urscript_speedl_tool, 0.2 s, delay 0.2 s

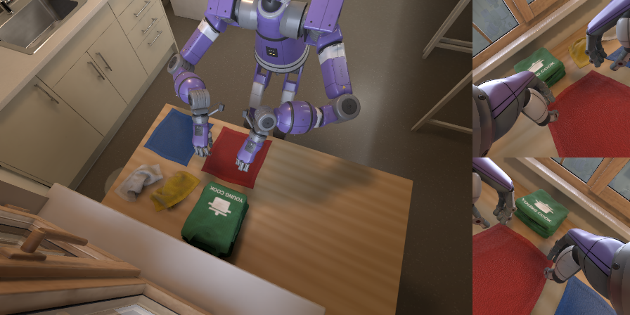R -187 897 484, 10 100 0, -23 2 -97, 19, tips 16 32 123, 21 65 124, 4 67 124, -12 70 121. L -39 896 424, -7 99 7, 54 -2 84, 20, tips 16 -32 122, 21 -67 124, 4 -69 124, -13 -70 122. Base. Camera 1816, -7 90 44, 100 8 0

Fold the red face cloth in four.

speedl(in_tool([-0.017, 0.091, 0.063, -0.03, -0.09, 0.14]), a=5) # right
rq_move(175) # right
set_thumb([0.000, 0.000, 0.000]) # right
set_index([0.000, 0.000, 0.000]) # right
set_middle([0.000, 0.000, 0.000]) # right
set_ring([0.000, 0.000, 0.000]) # right
speedl(in_tool([-0.075, -0.081, 0.059, 0.05, -0.11, -0.15]), a=5) # left
rq_move(176) # left
set_thumb([0.000, 0.000, 0.000]) # left
set_index([0.000, 0.000, 0.000]) # left
set_middle([0.000, 0.000, 0.000]) # left
set_ring([0.000, 0.000, 0.000]) # left
set_base([0.000, 0.000, 0.00])
